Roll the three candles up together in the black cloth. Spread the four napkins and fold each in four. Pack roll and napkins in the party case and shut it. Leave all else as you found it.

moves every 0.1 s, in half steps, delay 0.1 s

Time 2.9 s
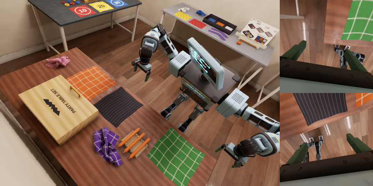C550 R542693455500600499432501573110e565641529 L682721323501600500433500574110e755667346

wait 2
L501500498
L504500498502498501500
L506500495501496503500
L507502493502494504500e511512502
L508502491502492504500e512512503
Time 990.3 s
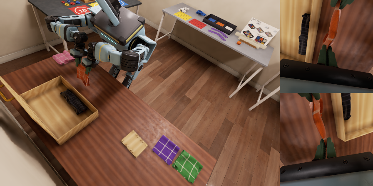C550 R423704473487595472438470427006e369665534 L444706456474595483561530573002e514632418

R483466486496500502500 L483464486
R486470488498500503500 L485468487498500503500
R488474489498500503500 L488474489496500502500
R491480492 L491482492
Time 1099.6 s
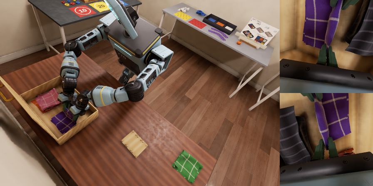C550 R418741397482592465441461429012e413684492 L438743380469592476560538570004e527662391

R502508504505502496500 L503508502504500498500
R502504501 L502504501
L500502500501500498500
L500500500
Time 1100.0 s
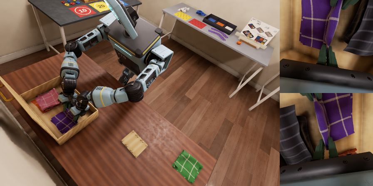C550 R419743397483593468439464429012e414685491 L438744380470593479560536571004e526663391

hold
hold
R500500500500500500519 L500500500500500500526
hold
hold
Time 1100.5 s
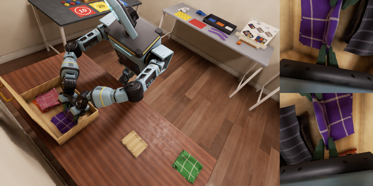C550 R419743397483593468439464429017e414685491 L438744380470593479561535571012e526663391

hold
hold
R502498501
L502500501
R501498503 L503498502
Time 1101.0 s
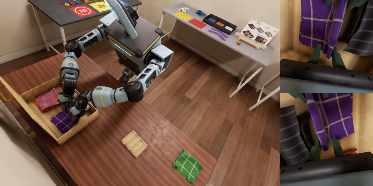C550 R419743397483593468439464429031e414685491 L438744380471593479561535571030e526663391

R502498504500498500500 L503498502
L502498504
R503498502 L502498504
L502498501499500502500
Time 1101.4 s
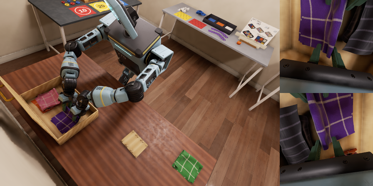C550 R419742398484593467440464428031e413685492 L439744381470593479561535571030e527663391

R501498503 L502498501
R501498503
L502500501
hold
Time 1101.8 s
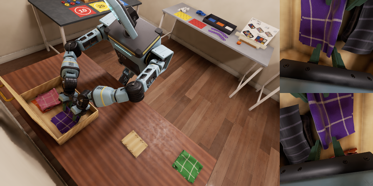C550 R420742398484593467440464428031e413685492 L439743382470593478560536571030e527662390

hold
hold
R502496501 L501496503
R504490505 L502490504
R505480506 L505480506
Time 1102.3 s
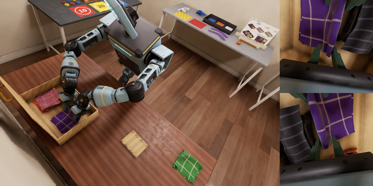C550 R420741399484593467440464428031e413685492 L440743382470593478560536571030e527662390

R507472507 L507470507501500498500e507476497
R509464508 L506462509e506468499
R509458508501500498500 L508458510502500497500
R508456510502502497500 L509458511
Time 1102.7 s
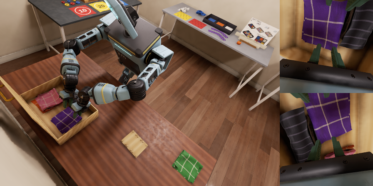C550 R421734400484593467440464428031e411682493 L441736383471593479561535571030e529658390

R508456510502502497500 L508454510502500497500
R508454510502500497500e491474503 L508454510
R509454508e493470500 L509454508504500498500
R509456508503500499500 L509454508
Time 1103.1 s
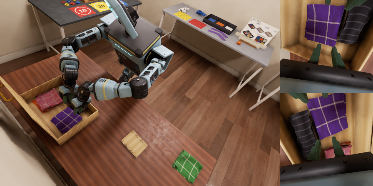C550 R423724403486594469439467428031e409677494 L443726386472594480561533572030e531652389

R509456508503500499500 L508456510
R508462510 L508462510501500498500
R504468508501500498500 L506468509
R504478505 L504476505501500498500
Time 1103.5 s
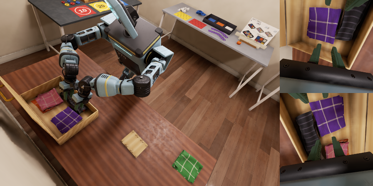C550 R425715405486594470439468428031e408672494 L445716388473595482562531572030e534646389

R503486502501500498500 L503486502
R502492501 L502494501
hold
R500500500
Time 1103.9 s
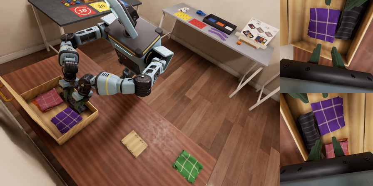C550 R425713405487595470438469428031e408671494 L445714388474595482562531572030e534645389

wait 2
B500501500
B499503500
B499504500
B499506500
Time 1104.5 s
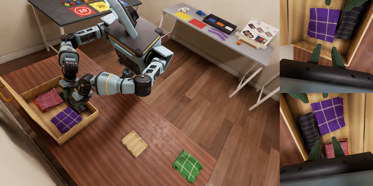C550 R425713405487595470438469428031e408671494 L445714388474595482562531572030e535645389

B499508500
B498510500
B498512500
B497513501
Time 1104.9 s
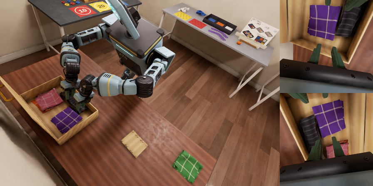C550 R428713403487595470438469428031e411671492 L448714386474595482562531572030e538645387

B497515501
B497516500
B496518500
B496520500
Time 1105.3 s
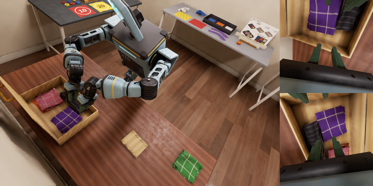C550 R435713399487595470439469427031e418671488 L455714383474595482562531572030e545645383

L500500500 B496522500
B496523500
B495524501
B495525501
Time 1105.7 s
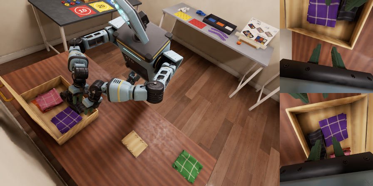C550 R444713394487595470439469427031e427671483 L463714377474595482562531573030e554645378

B494527501
B494529500
B494530500
B494531501
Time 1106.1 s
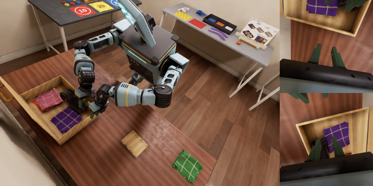C550 R455713388487595470439469427031e438671477 L474714372474595482561531573030e565645372

B494532501
B494533500
B493534500
B493536501
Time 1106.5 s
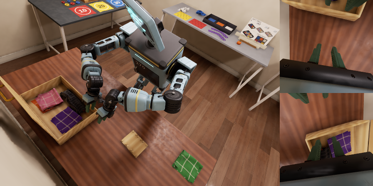C550 R465713382487595470439469427031e448671471 L485714365474595482561531573030e575645366

B493537501
B493537501
B492537501
B492538500
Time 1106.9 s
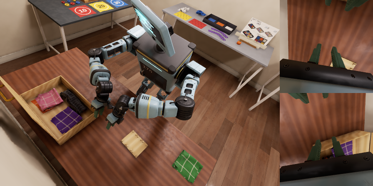C550 R480713374487595470439469427031e462671463 L500714357474595482561531573030e589645358

B492539500
B492540501
B492540501
B492540501
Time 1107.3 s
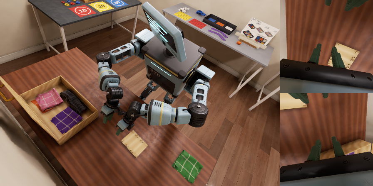C550 R497713364487595470439469427031e481671452 L517714347474595482561531573030e609645348

B492540501
B492541501
B492541500
B492541500
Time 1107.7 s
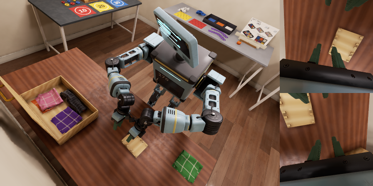C550 R511713356487595470439469427031e493671445 L531714340474595482561531573030e621645341

B492541501
B492541501
B492540501
B492540501
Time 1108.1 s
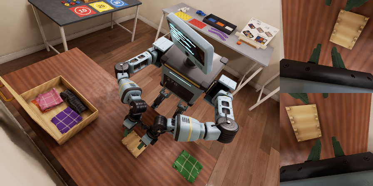C550 R529713346487595470440469427031e512671434 L549714329474595482561531573030e641645330

B492540501
B492540500
B493540500
B493539501
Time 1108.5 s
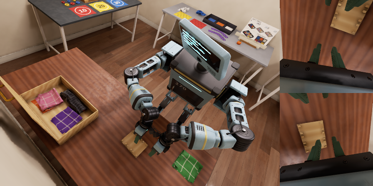C550 R543713338487595470440469427031e524671427 L563714322474595482561531573030e653645324

B492538501
B492537501
B493536500
B493535500
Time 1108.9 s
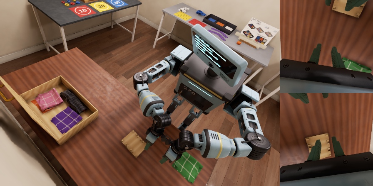C550 R558713330488595470440469426031e539671419 L578714313474595482560531574030e668645316

B493535501
B494533501
B494532501
B494532500
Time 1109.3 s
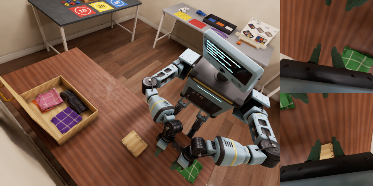C550 R574713321487595470440469426031e556671409 L594714305474595482560531574030e684645306

B494531500
B494529500
B494528501
B495526501
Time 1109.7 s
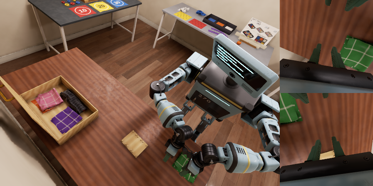C550 R584713316488595470440469426031e565671404 L604714299474595482560531574030e693645302

B495525501
B495524500
B496522500
B496520500
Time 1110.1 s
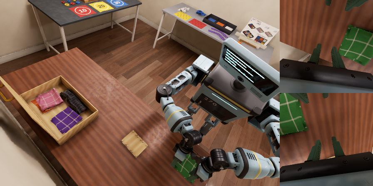C550 R595713310488595470440469426031e577671398 L615714293474595482560531574030e706645295

B496519501
B497517500
B497515500
B497514500
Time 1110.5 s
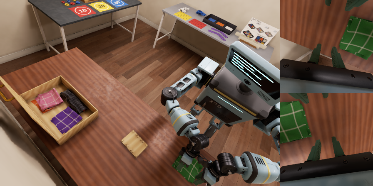C550 R602713306488595470440469426031e582671395 L622714289474595481560531574030e711645292

B497512501
B498510500
B499509500
B499507500
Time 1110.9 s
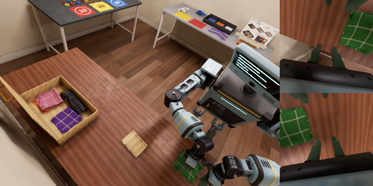C550 R607713303488595470440469426031e588671392 L627714287474595481560531574030e717645289

B499505500
B499503500
hold
hold
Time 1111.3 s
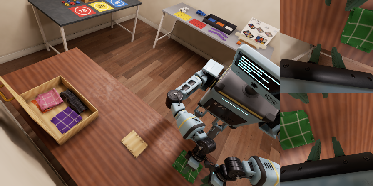C550 R609713302488595470440469426031e589671391 L629714286474595481560531574030e718645288

hold
R503502507501500498522 L503502507501500498524
R509506516 L510506514
R518512527504500498500 L518510527504500498500
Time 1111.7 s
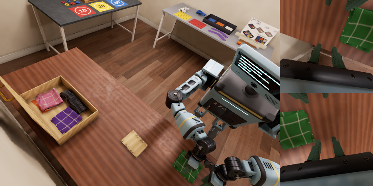C550 R609713303488595470440470426043e588672392 L629715287475595482560530574043e718645288

R525516538505502496500 L523514537505502496500
R530518549506502495500 L528520548506502495500
R532522556506502495500 L532524556506500495500e509498497
R537524559509502494500 L536524558508502496500e509498497
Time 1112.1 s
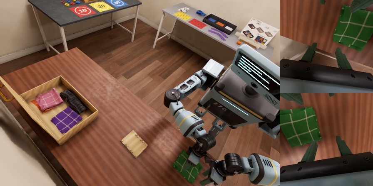C550 R615717312491596474439474426053e586675396 L635718295477596486562526575054e721646288

R539524560509502494500 L537522559509502494500
R537526559509500494500 L537528559507502493500
R537530556507500493500 L535530555506500495500
R538534555506500495500 L536534551506500495500
